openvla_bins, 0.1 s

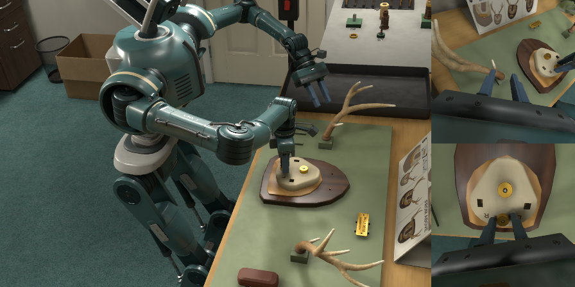R 212 66 1615, 9 80 59, 2 59 -81, 33. L 349 -138 1721, 39 92 -9, -88 35 -33, 33. Base. Camera 1118, -10 -80 -60

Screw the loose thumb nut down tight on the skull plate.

128 128 128 124 91 101 76 128 128 128 128 128 128 76 128 128 128
